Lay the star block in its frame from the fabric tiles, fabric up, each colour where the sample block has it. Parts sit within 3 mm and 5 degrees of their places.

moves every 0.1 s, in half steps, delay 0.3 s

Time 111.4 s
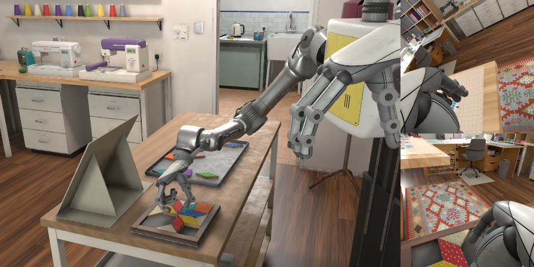C520 R485651497526585455414499449027t515521623i517581623m507547580r489543571e550613602 L547543358500600500599500514104t509510633i525388635m507387635r489387631e639550352

R496498605502468500500
R496496605502468500500
R498496605500466500500
R499496603500466500500
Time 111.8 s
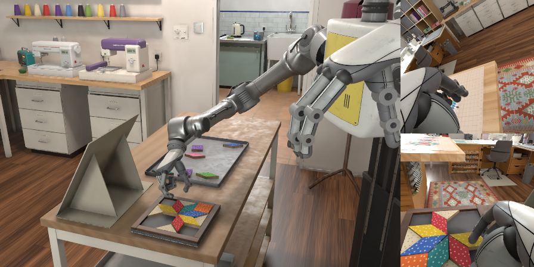C520 R485651519535586463428500430027t515521623i517581623m507547580r489543571e545597619 L547543359500600500599500515104t509510633i525388635m507387635r489387631e639550352

R501498604502466500500
R501498604502466500500
R499498603502468500500
R499500599502468500500
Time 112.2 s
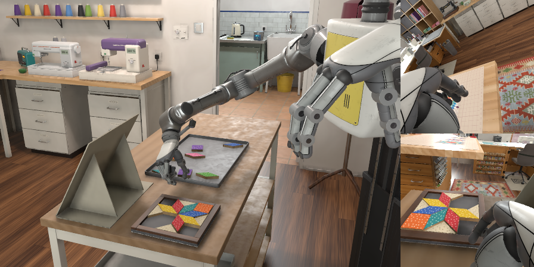C520 R484651541542587473447499415027t515521623i517581623m507547580r489543571e544587627 L547543359500600500599500515104t509510633i525388635m507387635r489387631e639550352

R501502591502470500500
R501504579502474500500
R501508563502478500500
R502510547502482500500
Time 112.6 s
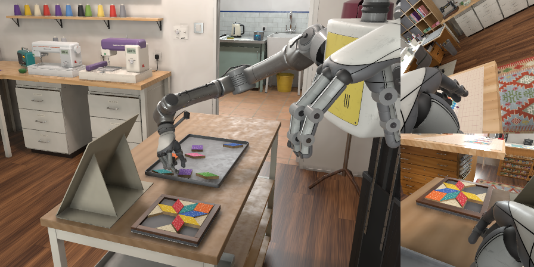C520 R484651563545588484469499405027t515521623i517581623m507547580r489543571e543583629 L547543359500600500599500515104t509510633i525388635m507387635r489387631e639550352

R501508529
R500504512500496500500
hold
hold
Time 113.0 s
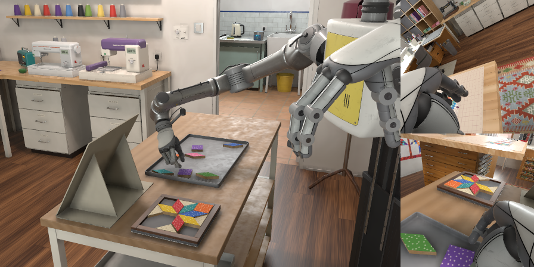C520 R484653577546588492484500401027t515521623i517581623m507547580r489543571e541582627 L547543359500600500599500515104t509510633i525388635m507387635r489387631e639550352

hold
hold
hold
R502500498
hold
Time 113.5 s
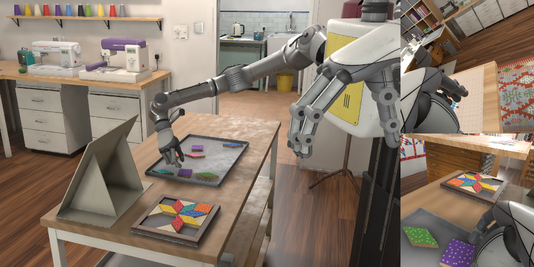C520 R484653579547588493486500401027t515521623i517581623m507547580r489543571e540582627 L547543359500600500599500515104t509510633i525388635m507387635r489387631e639550352

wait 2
R512506490t499496501i499504502
R522512479t499496502i499505503
R521518481
R514520490i500501501
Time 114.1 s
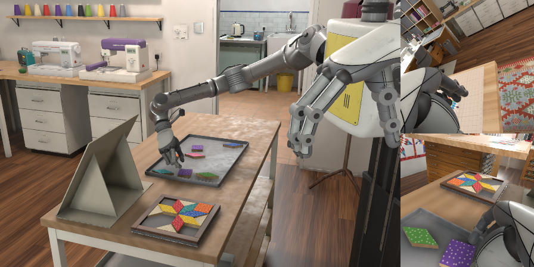C520 R484654579547588493486500401027t515521623i517581623m507547580r489543571e540582627 L547543359500600500599500515104t509510633i525388635m507387635r489387631e639550352

R507520495
R502516498
R502508502
hold
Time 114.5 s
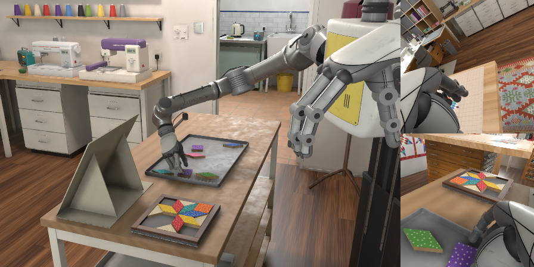C520 R487657575547588493486500401033t514517624i516585626m507547580r489543571e542585627 L547543359500600500599500515104t509510633i525388635m507387635r489387631e639550352

hold
R502498500
Rt500502498i500498498
Rt501505497i501495497
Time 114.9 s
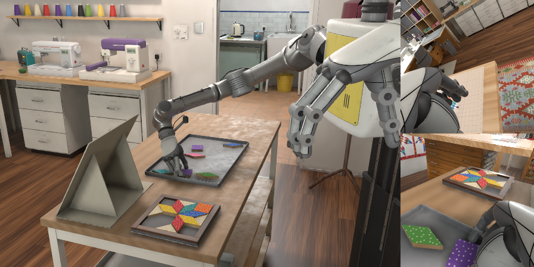C520 R487660575547588493486500401033t514517625i516585626m507547580r489543571e542586626 L547543359500600500599500515104t509510633i525388635m507387635r489387631e639550352

Rt501504498
Ri500496499
Ri500495500
Rt500502500i500500501
Rt500499501i500499500
Rt500503500i501497499m500500498r500500498
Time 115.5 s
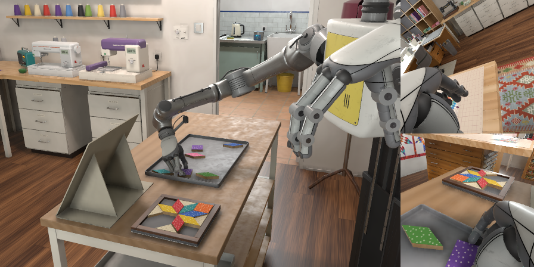C520 R487660575547588493486500401027t515521622i517580623m507547580r489543571e542586626 L547543359500600500599500515104t509510633i525388635m507387635r489387631e639550352

R502498500t500503500i501495498m500500496r500500497
R502486500t501505499i501494499r500500497
R504474499t500505499m500500497r500500497
R513466484m500500497r500500497
R523464463500502500500m500500497r500500497e509484518
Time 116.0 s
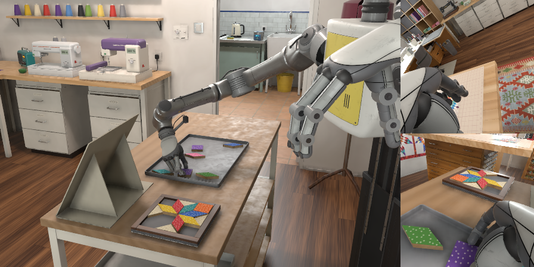C520 R487659575547588493486500401025t515521623i517578623m507547578r489543570e542586626 L547543359500600500599500515104t509510633i525388635m507387635r489387631e639550352

R535472439500506500500m500500497r500500497e511490516
R542482420500508500500m500500497r500501497
R542490406498506500500
R538494399498506500500m500501498r500501498
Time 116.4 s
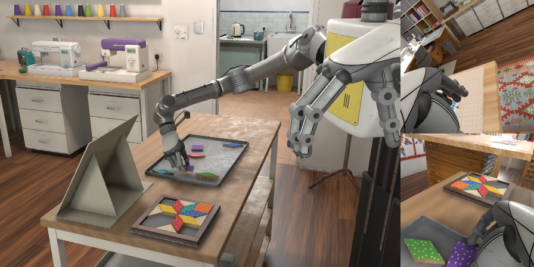C520 R490653571546588493486500401025t515521622i517578624m507547574r489543566e544583629 L547543359500600500599500515104t509510633i525388635m507387635r489387631e639550352

R534498394498508500500
R528498393498508500500
R520498392498508500500
R514498393500508502500
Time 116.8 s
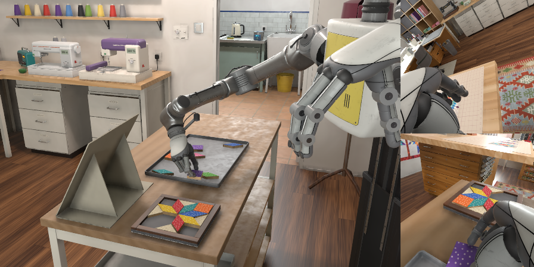C520 R498651551546588492481500402025t515521622i517578624m507547571r489545563e546585629 L547543359500600500599500515104t509510633i525388635m507387635r489387631e639550352

R506498392500506502500
R500498392498506502500
R492498393498508502500
R488500392500508502500
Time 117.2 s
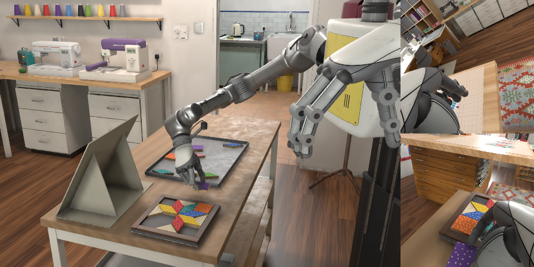C520 R503651527546588489476501403026t515521622i517578624m507548570r489545562e542592621 L547543359500600500599500515104t509510633i525388635m507387635r489387631e639550352

R479500395500508502500
R474502400500508502500
R474502412500506502500
R474504427500506502500
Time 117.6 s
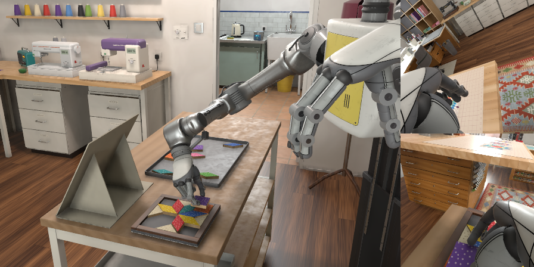C520 R502651503546588487471500404026t515521622i517578624m507548570r489545562e535598606 L547543358500600500599500515104t509510633i525388635m507387635r489387631e639550352

R477506445
R484510465
R492506485500502502500
hold
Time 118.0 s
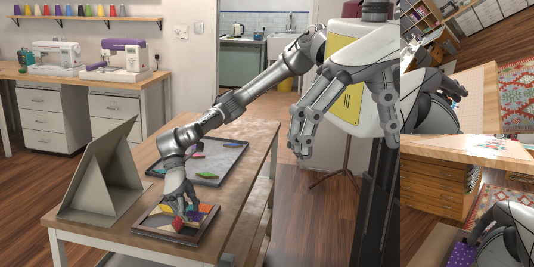C520 R496651483545588485467501406026t515521622i517578624m507548570r489545562e529601588 L547543358500600500599500515104t509510633i525388635m507387635r489387631e639550352

hold
hold
hold
hold
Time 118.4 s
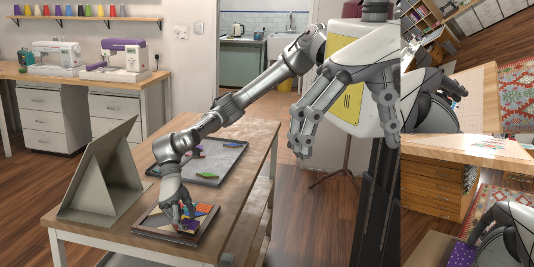C520 R494653478545588484466501406026t515521622i517578624m507548570r489545562e527601583 L547543358500600500599500515104t509510633i525388635m507387635r489387631e639550352

R500498502
hold
hold
hold
R502500502498502498500
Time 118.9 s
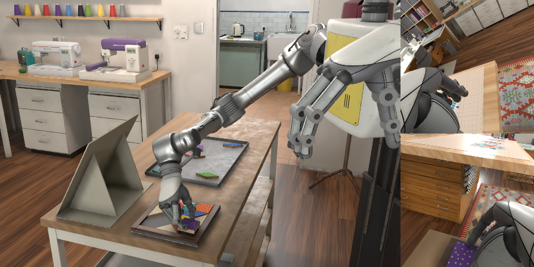C520 R494653478544588484466500406026t515521622i517578624m507548570r489545562e527601583 L547543358500600500599500515104t509510633i525388635m507387635r489387631e639550352

R504504499495504493500
R504506499495504491500
R502506500
R500506502
R499504506t502506499r500501500
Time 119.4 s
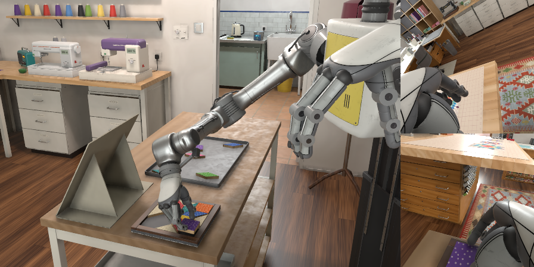C520 R494653478546587482464500407026t515521622i517578624m507548570r489545562e528602583 L547543358500600500599500515104t509510633i525388635m507387635r489387631e639550352

R499502508
R499502506
R500504502
hold
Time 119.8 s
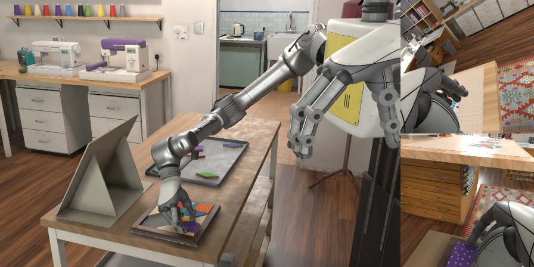C520 R494655478548586481463500407026t515521622i517578624m507548570r489545562e528603582 L547543358500600500599500515104t509510633i525388635m507387635r489387631e639550352

R502500500t502504499
Rt502503499i500497499m500500501r500500501
Rt502503499m500500502r500499502
Rt502503500m500499503r500499502
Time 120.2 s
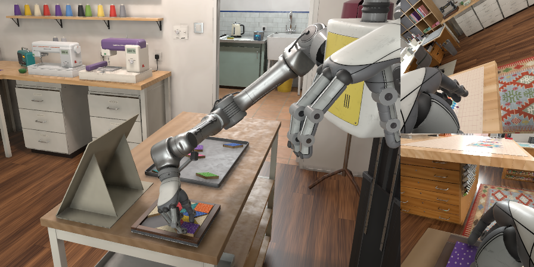C520 R494656478548586481463500407025t515521622i517578624m507548570r489546562e528603582 L547543358500600500599500515104t509510633i525388635m507387635r489387631e639550352

Rt502504500i500496499
Rt501502500i500498500m500500499
Rt500500499i501500500r500501499
Rt500499500i500501500
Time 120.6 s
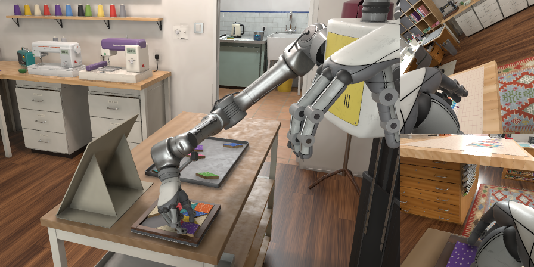C520 R494656478548586481463500407025t515521622i517578624m507548572r489545564e528603582 L547543358500600500599500515104t509510633i525388635m507387635r489387631e639550352

hold
Rt499498500i499503500m500500501r500499501
Rt499497501i499504500m500500505r500498504
Rt500499500m500500506r500499505
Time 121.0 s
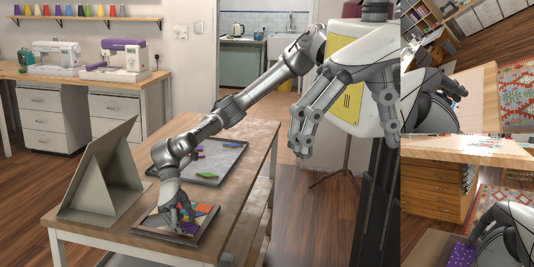C520 R494656478548586481463500407026t515521622i517578624m507548571r489546563e528603582 L547543358500600500599500515104t509510633i525388635m507387635r489387631e639550352

Rm500500506r500499505
R502492502m500500504r500500504
R502480502e491488505
R506476515500506500500
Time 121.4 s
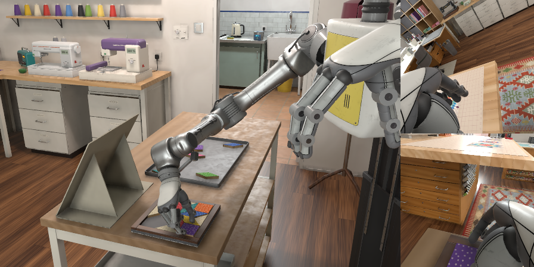C520 R494656478548586481463500407030t514519623i516582624m507547575r489544567e528603582 L547543358500600500599500515104t509510633i525388635m507387635r489387631e639550352

R514478539500518500500m500500501
R523486565500528500500
R529490582500532500500
R531494591500536500500r500499501
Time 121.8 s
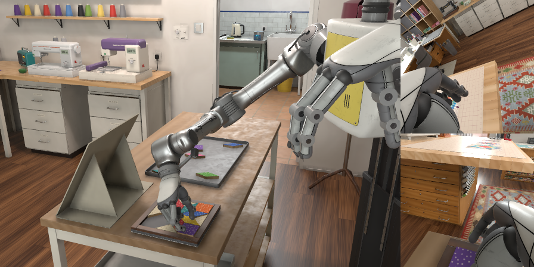C520 R494653479548586480462500408029t515519622i516583624m507547579r489544571e528601585 L547543358500600500599500515104t509510633i525388635m507387635r489387631e639550352

R531498593500538500500
R533500593500538500500
R533502593500536500500
R533502593500536500500
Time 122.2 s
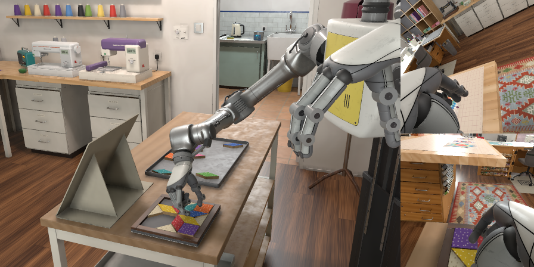C520 R499651494541586470441500419029t515519622i516583624m507547580r489544571e541605604 L547543359500600500599500514104t509510633i525388635m507387635r489387631e639550352

R533502593500538500500
R533502593500538500500
R533502593500538500500
R533502593500538500500
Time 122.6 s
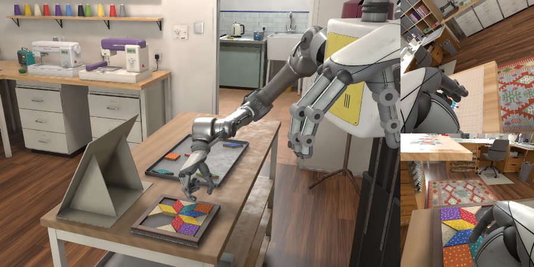C520 R504651514531586460421500439029t515519622i516583624m507547580r489543572e562608620 L547543358500600500599500515104t509510633i525388635m507387635r489387631e639550352

R533502593502538500500
R533502593502538498500
R533502593500538498500
R533502591502538500500
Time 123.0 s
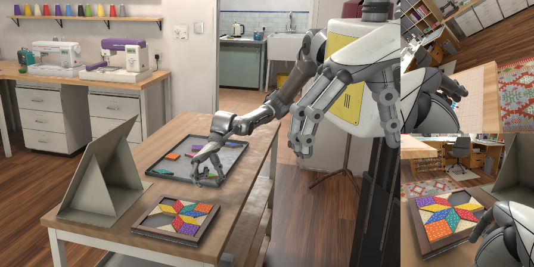C520 R510651533518586453407499464029t515519622i516583624m507547580r489543572e587609630 L547543359500600500599500514104t509510633i525388635m507387635r489387631e639550352

R531502591502538500500
R531502591502538500500
R533502591502538500500
R533502591502540500500
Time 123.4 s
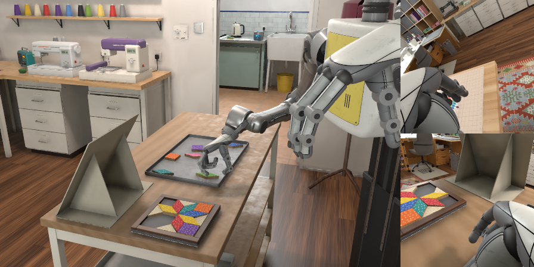C520 R516650553505587450400500491029t515519622i516583624m507547580r489543572e611607633 L547543359500600500599500515104t509510633i525388635m507387635r489387631e639550352

R533502591502540500500
R533502591502538498500
R533502591502538498500
R531502591502538500500
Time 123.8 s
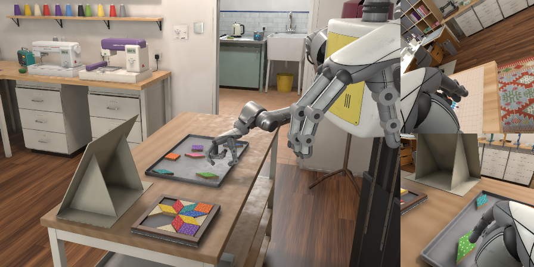C520 R522650572490587451402500519029t515519622i516583624m507547580r489543572e632605629 L547543359500600500599500515104t509510633i525388635m507387635r489387631e639549352

R533504591502540500500
R533504591502540498500
R531502591502540498500
R531502591502540498500
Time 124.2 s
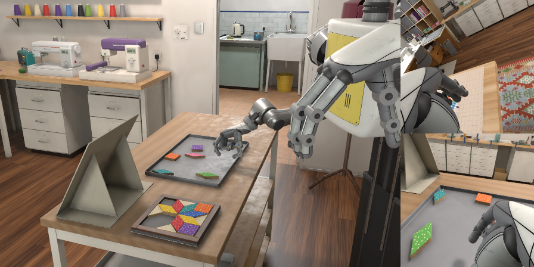C520 R528650591478587456411500546029t515519622i516583624m507547580r489543572e648604621 L547543359500600500599500515104t509510633i525388635m507387635r489387631e639550352

R532504589502538498500
R531506591502538498500
R531506591500540498500e512514464
R530506584500538500500e505516468
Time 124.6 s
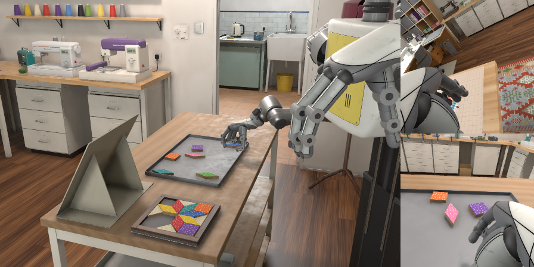C520 R533650611467588465428500569029t515519622i516583624m507547580r489543572e657605612 L548543359500600500599500515104t509510633i525388635m507387635r489387631e639550352

R527508578502536498500e499518471
R521510565502530498500
R516514547502524498500
R513514531500516498500
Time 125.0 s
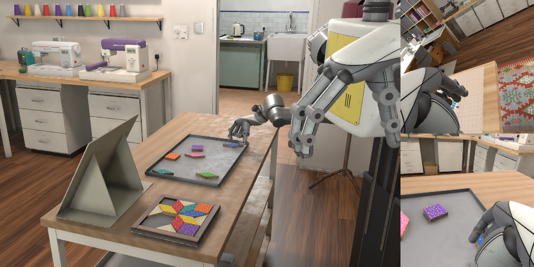C520 R539651630459588475449501586029t515519622i516583624m507547580r489543572e660607605 L548543359500600500599500515104t509510633i525388635m507387635r489387631e639550352

R506508515500508500500
hold
hold
hold
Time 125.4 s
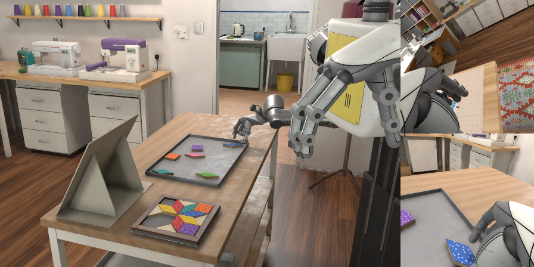C520 R542653640456588483465501594029t515519622i516583624m507547580r489543572e659610601 L547543359500600500599500515104t509510633i525388635m507387635r489387631e639550352

hold
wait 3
Re506486521
Re513458555
Re513438577
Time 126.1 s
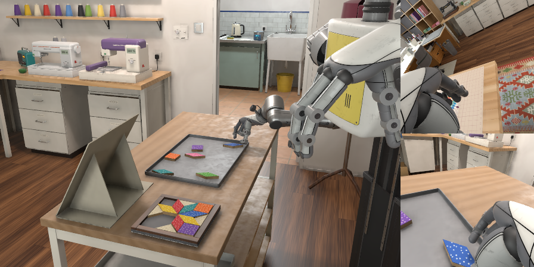C520 R542654641456588484466500594029t515519622i516583624m507547580r489543572e658611600 L547543359500600500599500515104t509510633i525388635m507387635r489387631e639549352

Re508430585
Re500428583
R500500500e492426582
Re484426580
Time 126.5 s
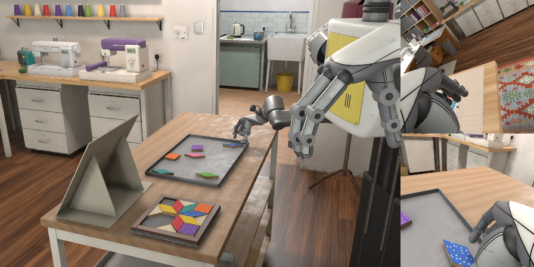C520 R542653641456588484466500594029t515519622i516583624m507547580r489543572e660603610 L547543358500600500599500515104t509510633i525388635m507387635r489387631e639549352

Re477426577
Re467424574
Re465434561
hold
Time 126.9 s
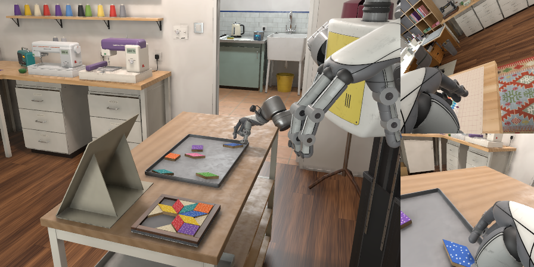C520 R542654641456588484466500594029t515519622i516583624m507547580r489543572e659588627 L548543359500600500599500515104t509510633i525388635m507387635r489387631e639550352

hold
hold
R486506508t500501500i500499500
R473514516i500498500r500500499e469510513
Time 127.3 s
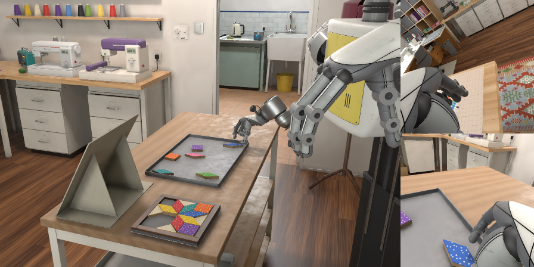C520 R542654641456588484466500594029t515519622i516583624m507547580r489543572e653576639 L547543359500600500599500514104t509510633i525388635m507387635r489387631e639550352

R473520514t500504500i501495499m500500497r500500497
R484522509t500499500i500501500m500499500r500501500
R493520503t500503499i500498499m500499500r500501500
R500514500t500499500i500501500m500500502r500500502
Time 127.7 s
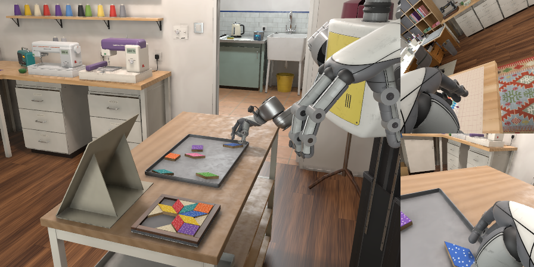C520 R539655642456588484466500594028t515520622i516582624m507547580r489543571e650577640 L548543358500600500599500515104t509510633i525388635m507387635r489387631e639549352

R502506500
hold
hold
Rt500502500i500498500
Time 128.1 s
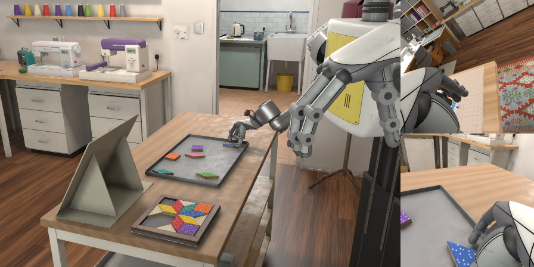C520 R537660643456588484466500594025t515522622i517580623m507547580r489544571e648581639 L547543359500600500599500514104t509510633i525388635m507387635r489387631e639549352

Rt501505500i501495500
R500500500
Rt501504500i501495500
Rt501504500i500495500
Rt501504500i500495500
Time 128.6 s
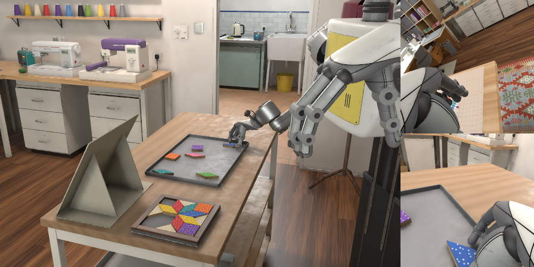C520 R537660643456588484466500594022t515524622i517577623m507547580r489543572e648581639 L547543359500600500599500515104t509510633i525388635m507387635r489387631e639549352

Rt501504500i500495500
Rt500501500i500499500
Rt500504499i501496498m500500497r500500497
Rt500504499
R502498502t500505499i500495499m500500496r500500497
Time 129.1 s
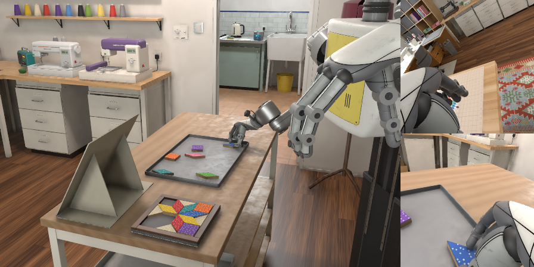C520 R537660643456588484466500594015t516528622i518572624m507547580r489543572e647581639 L547543359500600500599500515104t509510633i525388635m507387635r489387631e639549352

R502488502i500496499m500500497r500500497
R498476498500498500500t500504499i500497499m500500497r500500497
R491466482m500500497r500501498e491482515
R484464461r500501498e484490513
R472472438t500503499r500501499e472514507
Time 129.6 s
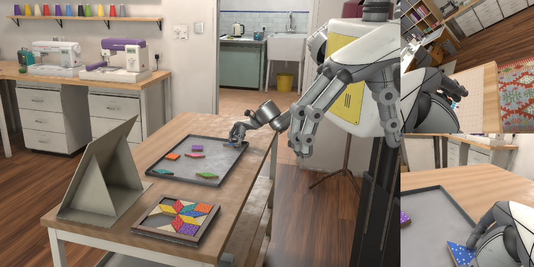C520 R537659644456588484466500594015t516528622i518572624m507547576r489543568e648580640 L547543359500600500599500515104t509510633i525388635m507387635r489387631e639549352

R463482419500498500500e462538500
R457492407e453558492
R456496403e444570482
R454498401500498500500e439576475
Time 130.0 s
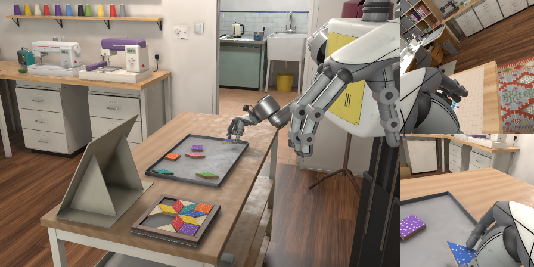C520 R534652635456588484465500594015t516528622i518572624m507547573r489544565e644579642 L548543359500600500599500515104t509510633i525388635m507387635r489387631e639549352

R454500401e434578469
R456500401498498500500e431578462
R456500401498496500500e428576455
R454500401e426574447
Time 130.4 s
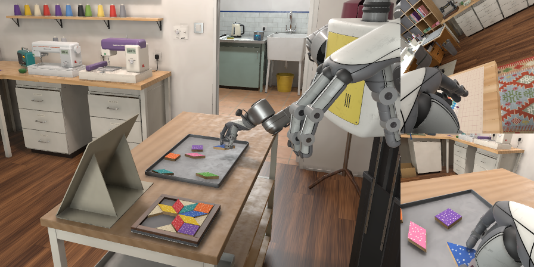C520 R524651614456588484465499594015t516528622i518572624m507547573r489545565e633594638 L547543359500600500599500515104t509510633i525388635m507387635r489387631e639549352

R454498401e423568440
R456498401e424562436
R458500403498498500500e425558430
R456500403e425552426
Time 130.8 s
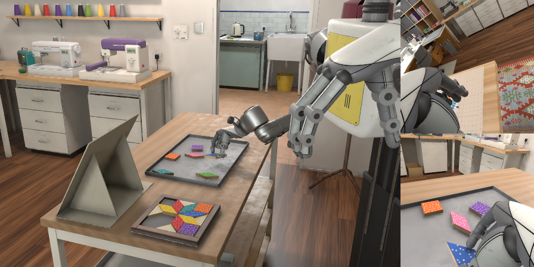C520 R514651592456588483463500593015t516528622i518572624m507547573r489545565e618611628 L547543359500600500599500515104t509510633i525388635m507387635r489387631e638549352

R456498401500496500500e424544424
R456498401e424536422
R456500403498498500500e429528419
R456498403498498500500e431522417
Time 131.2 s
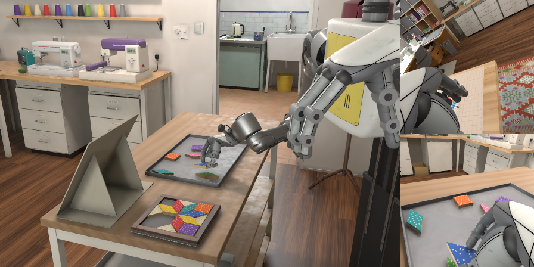C520 R505651570456588482463500593015t516528622i518572624m507547573r489545565e601624612 L547543358500600500599500515104t509510633i525388635m507387635r489387631e639550352

R458498403e433516418
R458498403498498500500e435510418
R458498403498498500500e437504416
R458498402e439498417
